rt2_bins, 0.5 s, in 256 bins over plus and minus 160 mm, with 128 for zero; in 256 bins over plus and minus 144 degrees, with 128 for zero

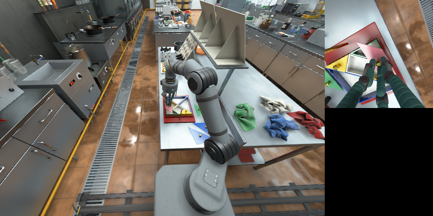R 577 103 925, -2 0 -100, -25 97 1, 16. Base. Camera 19 167 1511, 66 -2 -75, -3 -100 0

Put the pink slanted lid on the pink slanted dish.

0 177 125 120 128 128 129 240 128 128 128
